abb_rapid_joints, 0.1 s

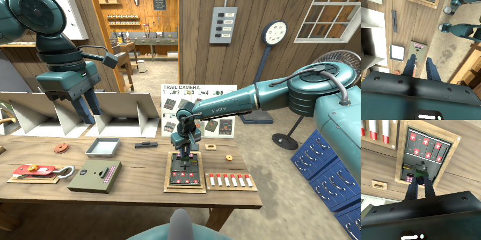R joints 103 10 -122 87 -73 62 40, 466 -20 950, -1 2 -100, -47 88 2, 17. L joints 126 53 -99 109 115 -101 -34, 393 233 1204, 2 2 -100, -100 2 -2, 28. Torso joints 456. Base. Head 0 37. Camera 116 0 1397, 80 0 -61, 0 -100 0
T_ROB_R: MoveAbsJ [103.2,10.1,-121.6,86.5,-72.5,61.9,40.0], vmax, fine, tool0;
T_ROB_R: g_MoveTo 16.6;
T_ROB_L: MoveAbsJ [125.6,53.2,-99.4,109.4,115.0,-101.5,-34.1], vmax, fine, tool0;
T_ROB_L: g_MoveTo 28.0;
Set_torso [455.7];
Set_base [0.0,0.0,0.0];
Set_head [0.1,37.3];

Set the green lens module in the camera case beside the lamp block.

T_ROB_R: MoveAbsJ [103.0,9.7,-122.1,86.6,-73.4,61.4,40.2], vmax, fine, tool0;
T_ROB_R: g_MoveTo 8.1;
Set_head [0.2,37.2];
